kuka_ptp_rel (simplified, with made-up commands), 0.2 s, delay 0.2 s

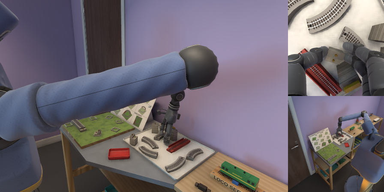R joints 112 38 -119 95 -68 26 98, 794 -225 49, -12 18 -98, 66 75 6, 32, tips 0 -29 176, 15 24 177, -15 28 178. Torso joints 603. Camera 98 -824 566, 63 72 -29, 76 -66 2

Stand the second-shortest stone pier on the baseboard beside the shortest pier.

PTP_REL {A1 1.52, A2 0.54, A3 0.08, A4 2.14, A5 0.61, A6 -1.64, A7 -4.79}
GRIP(4.0)
SET_thumb({thumb_x 0.0, thumb_y -2.6, thumb_z 1.5})
SET_index({index_x 0.0, index_y 1.3, index_z 0.1})
SET_middle({middle_x 0.0, middle_y -3.0, middle_z -1.5})
